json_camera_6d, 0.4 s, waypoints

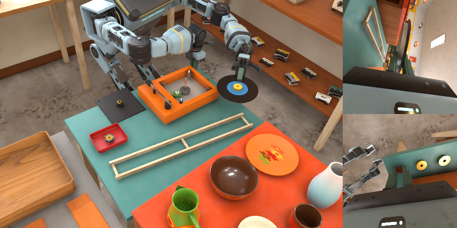R 113 -234 1641, -2 69 73, 57 60 -56, 15. L 297 -149 1401, -27 69 -67, 3 -69 -73, 13. Camera 1030, 3 -69 -72
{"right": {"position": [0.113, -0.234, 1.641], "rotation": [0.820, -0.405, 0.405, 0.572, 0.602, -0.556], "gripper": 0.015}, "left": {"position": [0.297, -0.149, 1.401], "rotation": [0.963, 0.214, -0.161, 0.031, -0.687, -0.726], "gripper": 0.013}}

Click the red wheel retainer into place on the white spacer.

{"right": {"position": [0.112, -0.254, 1.614], "rotation": [0.823, -0.401, 0.403, 0.568, 0.601, -0.562], "gripper": 0.000}, "left": {"position": [0.296, -0.150, 1.400], "rotation": [0.963, 0.214, -0.162, 0.034, -0.695, -0.718], "gripper": 0.000}}
